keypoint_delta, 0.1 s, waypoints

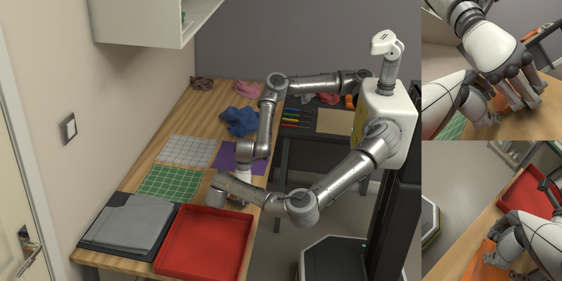R 151 1157 1420, 7 91 41, -14 41 -90, 35, tips 14 25 134, 25 76 135, 6 77 135, -12 77 132. L 67 1160 1433, 7 89 44, -13 45 -88, 37, tips 14 -25 134, 25 -77 135, 7 -77 135, -11 -78 132. Base. Camera 1195, 0 53 85, 100 0 0

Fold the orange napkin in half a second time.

R508453530496521470492507450t499496500i500502500m500503500r500504500 L498463511493508459495520477t499504500i500498500m500498500r500498500 B500500500
